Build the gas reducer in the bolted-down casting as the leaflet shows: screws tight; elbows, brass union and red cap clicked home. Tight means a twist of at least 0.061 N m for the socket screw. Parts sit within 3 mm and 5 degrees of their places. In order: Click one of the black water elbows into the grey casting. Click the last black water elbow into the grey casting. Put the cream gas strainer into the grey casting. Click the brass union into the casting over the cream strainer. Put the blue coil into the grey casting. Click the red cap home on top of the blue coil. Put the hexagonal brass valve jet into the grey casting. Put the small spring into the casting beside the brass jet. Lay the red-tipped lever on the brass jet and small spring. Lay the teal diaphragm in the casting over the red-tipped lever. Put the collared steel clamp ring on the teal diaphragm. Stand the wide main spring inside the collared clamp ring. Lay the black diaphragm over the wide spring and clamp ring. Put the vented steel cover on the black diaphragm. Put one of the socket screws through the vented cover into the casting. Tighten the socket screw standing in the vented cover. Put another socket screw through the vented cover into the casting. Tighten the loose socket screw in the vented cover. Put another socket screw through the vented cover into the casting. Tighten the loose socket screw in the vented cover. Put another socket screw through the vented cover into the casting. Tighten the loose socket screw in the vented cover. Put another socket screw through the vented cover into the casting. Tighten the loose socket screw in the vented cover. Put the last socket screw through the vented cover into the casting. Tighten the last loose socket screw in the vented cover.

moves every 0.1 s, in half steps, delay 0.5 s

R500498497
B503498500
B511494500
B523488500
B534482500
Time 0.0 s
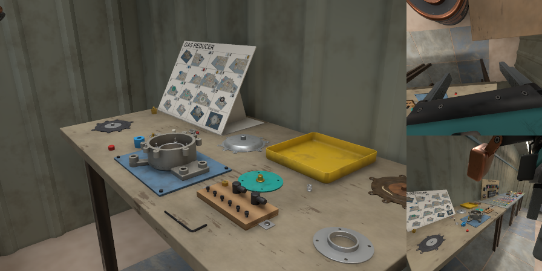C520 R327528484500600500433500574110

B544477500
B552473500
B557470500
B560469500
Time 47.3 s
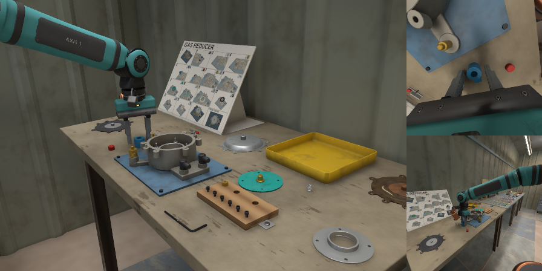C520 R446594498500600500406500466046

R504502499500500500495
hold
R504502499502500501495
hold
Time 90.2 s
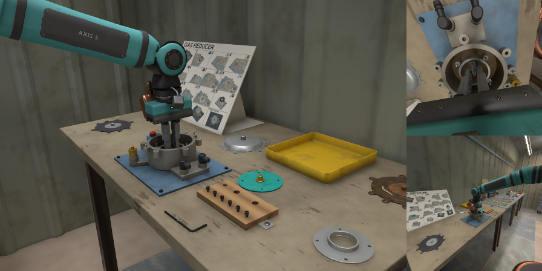C520 R474587463500600500418499443013

R649526417500588500500
R651544414500592500500
R650554414500592500500
R642556419498586498500
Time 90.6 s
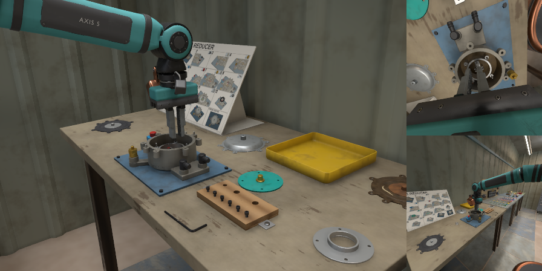C520 R480577460500600500411500455013

R627554428498576498500
R602546444498560498500
R573540460499544498500
R544532476499526498500
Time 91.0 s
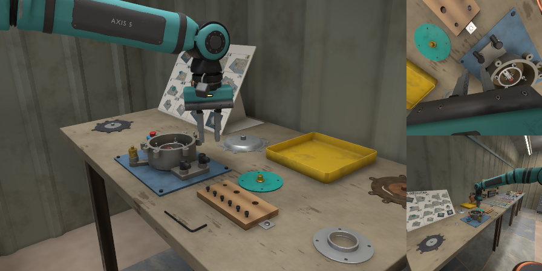C520 R502578448499600500400499498026

R521526489
R510518497
R503512501500502500500
hold
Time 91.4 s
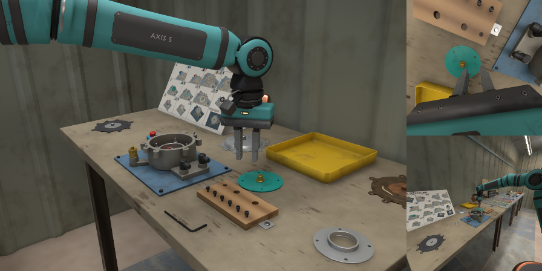C520 R520585437499600500407499536026

hold
hold
hold
hold
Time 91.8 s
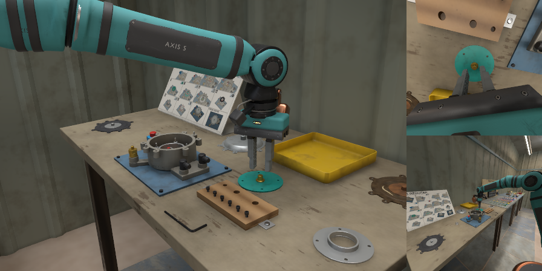C520 R527590433500600500413500550026

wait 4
R499520503
R499534503
R499540503
R501534502
R501522502
R501512502500500500497
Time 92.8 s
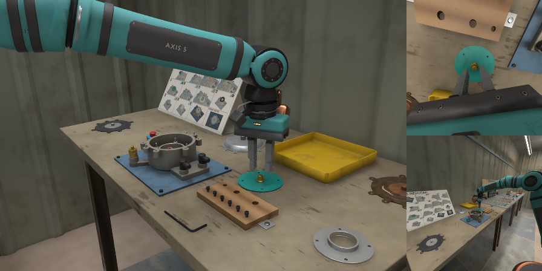C520 R527590433500600500414500551026

R501506502500500500496
R501504502500500500497
hold
R501504502500500500497
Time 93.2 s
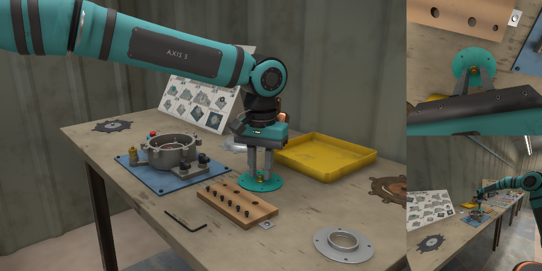C520 R527595433500600500414500551026

hold
R501504502500500500497
hold
R501502502500500500497
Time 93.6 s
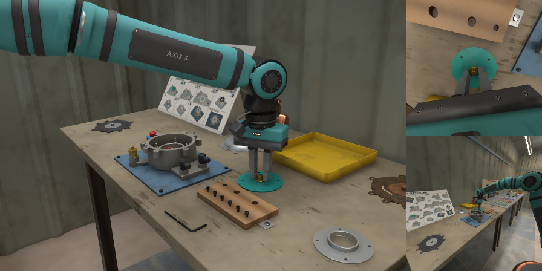C520 R527596433500600500414500551020

hold
R501502502500500500497
hold
R501500502
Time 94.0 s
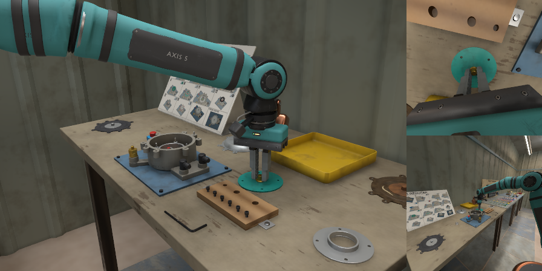C520 R527596433500600500414500551014

R492484507
R479462515
R450438529500502500500
R424424545500504500500
R398426560498506501500
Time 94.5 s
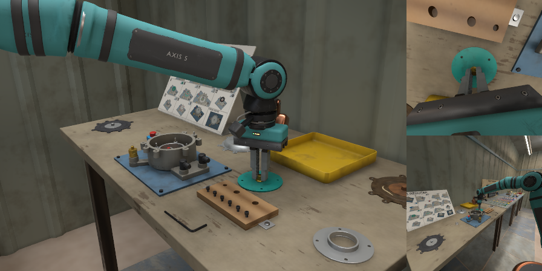C520 R527596433500600500414500551011

R383434570498508501500
R373450575498508501500
R367464578500508500500
R362480581500508500500
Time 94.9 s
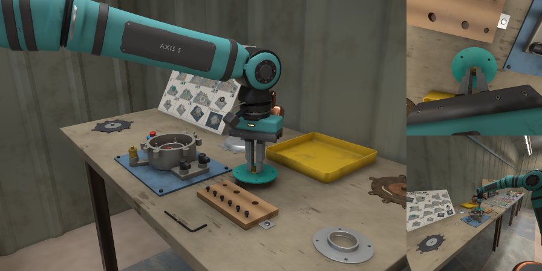C520 R523590436500600500414500551010

R360492582501508502500
R370500575501508502500
R385504566501508502500
R415510550
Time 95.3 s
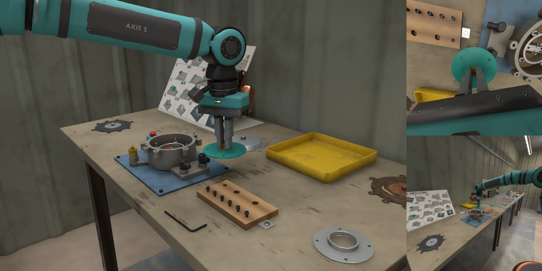C520 R505579446500600500416500554010

R443516534
R471520518
R487520509
R497514502
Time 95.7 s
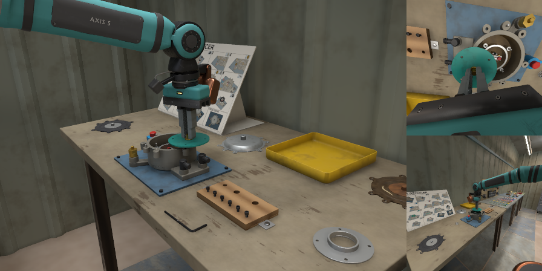C520 R484577458500600500418500558010

hold
hold
hold
hold
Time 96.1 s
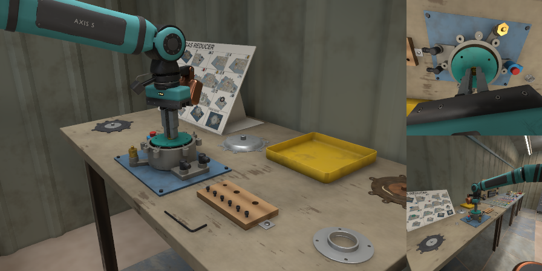C520 R474579464500600500420500559010

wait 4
R504504499
hold
hold
R504508499
R504512499
R504518499
R504520499
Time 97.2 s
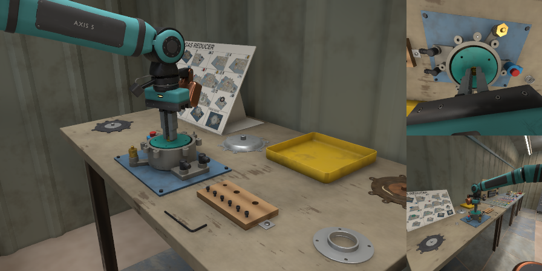C520 R474580464500600500419500559010

R503524500
R502524499
hold
R503512500
hold
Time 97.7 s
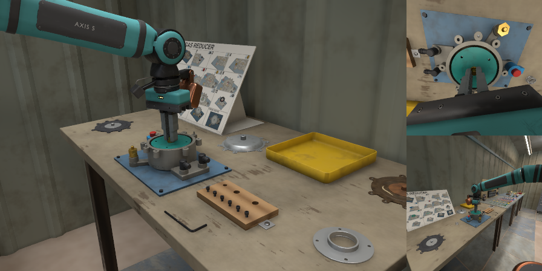C520 R474581464500600500419500559010

hold
R503506500500502500509
hold
hold
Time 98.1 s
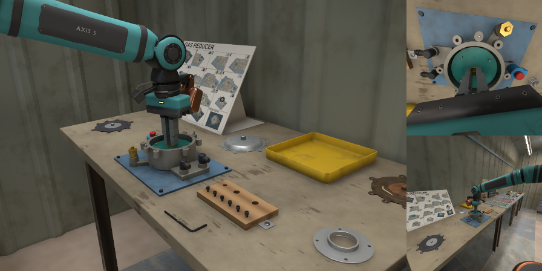C520 R474584464500600500420500559010

hold
R504488499
R508464494
R522444479
R544436452501502502500
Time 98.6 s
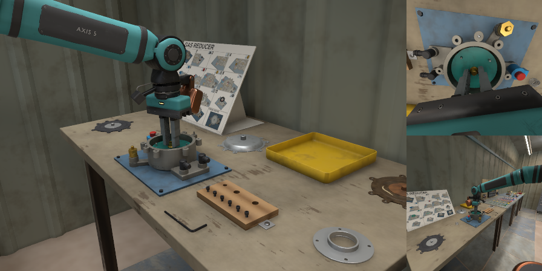C520 R474585464500600500420500560019

R571446422501504502500
R595466393500508500500
R609486376500508500540
R616504366498510501540
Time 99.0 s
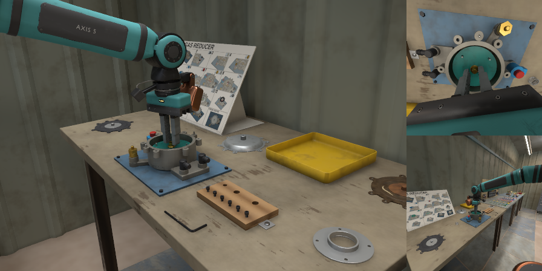C520 R475582463500600500420500560019

R621514363498510501538
R622524361497510500500
R624528361499510498500
R622532363499508498500
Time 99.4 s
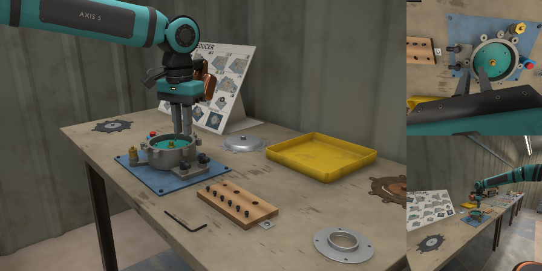C520 R485573452500600501422499562019

R621532362499508499500
R621532363499508499500
R621532363499510499500
R621532363499510499500
